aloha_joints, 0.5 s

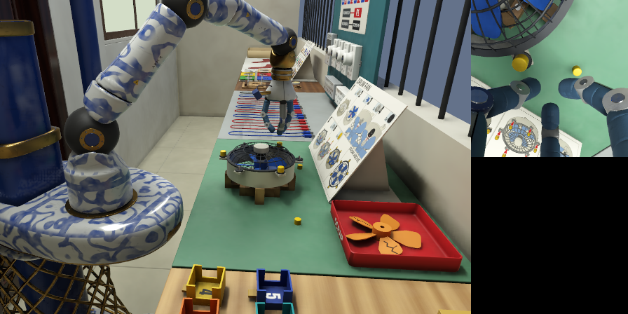R joints -41 34 20 79 -12 69 -55, 368 427 937, 0 0 -100, -46 89 0, 20, tips 0 -18 146, 15 10 146, -15 10 147. Torso joints 455. Base. Camera 613 -569 1256, -33 87 -38, 93 36 1
[-0.717, 0.597, 0.349, 1.386, -0.207, 1.197, -0.961, 0.14, 0.000, -0.018, 0.146, 0.015, 0.010, 0.146, -0.015, 0.010, 0.147, 0.455, 0.000, 0.000, 0.000]

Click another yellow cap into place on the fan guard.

[-0.878, 0.710, 0.237, 1.325, -0.167, 1.125, -0.413, 0.14, 0.000, -0.018, 0.147, 0.016, 0.009, 0.146, -0.016, 0.009, 0.147, 0.455, 0.000, 0.000, 0.000]
